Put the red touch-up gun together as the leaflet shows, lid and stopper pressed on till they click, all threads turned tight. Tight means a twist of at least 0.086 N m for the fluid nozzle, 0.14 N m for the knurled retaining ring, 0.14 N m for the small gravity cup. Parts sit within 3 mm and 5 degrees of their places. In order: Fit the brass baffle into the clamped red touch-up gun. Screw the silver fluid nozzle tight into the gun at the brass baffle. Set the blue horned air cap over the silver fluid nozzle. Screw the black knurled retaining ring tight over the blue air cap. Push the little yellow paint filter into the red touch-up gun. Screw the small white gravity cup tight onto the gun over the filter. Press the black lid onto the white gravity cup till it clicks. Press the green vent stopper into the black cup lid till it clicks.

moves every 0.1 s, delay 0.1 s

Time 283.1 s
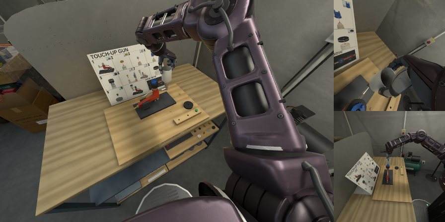C551 R501574378500600499577501563052t513506604i520570605m505570605r492533550l482533545e529515314

hold
Rt499500500i500502500m500502500r500500502l500500501
Rt500501500i500501500l501499502
R499499499500484500500l501499502e512491496
R499499499500461500500r500500502l501499502
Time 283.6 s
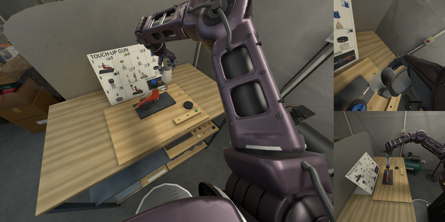C551 R501574378500600499573501569054t513506604i520573605m505573605r492533552l482533547e531514314

R500499497500445500500e559499500
R500499497500440500500r500500502l500500501e570519505
R500499499500440501500l500500501e567533506
R499499500501439501500l500500501
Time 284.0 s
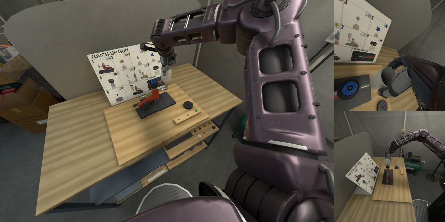C551 R500574378501600499492501600054t513506604i520573605m505573605r492533554l482532549e554518315

R499498500501441501500r500500501
R499498499501444500500
R499499499500445500500l500501501e512535507
R500500499500444501500r500501501e499542513
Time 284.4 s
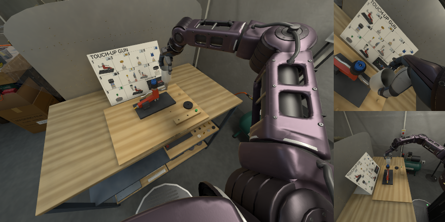C551 R500573378502600500430501572054t513506604i520573605m505573605r492533555l482532549e565530317

R501500500500449501500t500505500i500495500m500495500
R500500499501462501500
R498500498501477501500t500505500i500495500m500495500
R499499497500489500500t499500500i499500500m500495500
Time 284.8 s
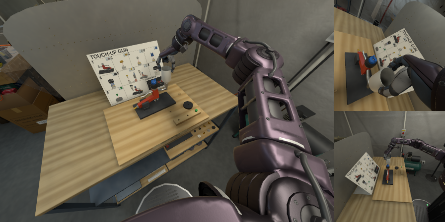C551 R500574378500600500403500525048t513508605i520568605m505569605r492534556l482533550e560540320

R500499499500507499500t499501500i500499500m500499500
R500500500500531499500t500506500i500497500m500498500r500500499l500500499
R500500499500549499500t501512499i500495500m500496499r500500497l500500498e523481488
R500499498500556500500t502514499i499494500m500494499
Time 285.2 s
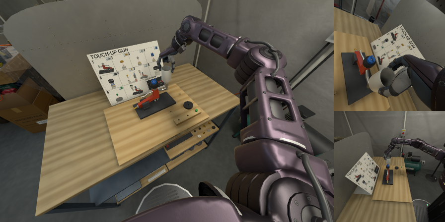C551 R501574378501600499423501563046t512510604i520569605m505568605r492534554l482533549e564537318

R499499498501557500500t502512499i499493500l501500498
R498499498501559500500t502512499i499491499m500493498r500500498l501500498
R498499498501560500500r500500498e475478501
R498499499500561500500t503512499r500500498l500500498e460473502
